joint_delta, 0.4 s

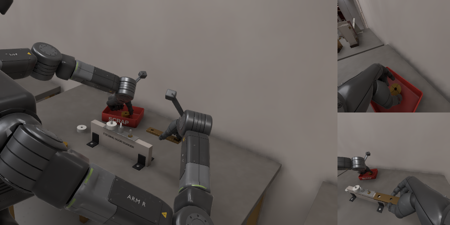R joints 50 42 -45 101 -106 56 -137, 511 -84 176, -15 65 -74, 97 22 0, 9, tips 15 29 124, 15 61 125, 6 45 63, -10 43 56, -22 41 51. L joints 81 18 -111 47 -128 73 -32, 683 307 37, 47 3 -88, 5 -100 -1, 27, tips 15 -18 125, 15 -76 126, 7 -44 72, -10 -40 64, -22 -39 57. Torso joints 339. Base. Camera -230 -751 787, 66 59 -47, 70 -70 10

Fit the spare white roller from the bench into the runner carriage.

R500500500501500500501491t501513496i502487496m500500500r500499500l500500500 L581590504676500546493501t500501500i500499500m500500501r500500502l500500502 B500500500
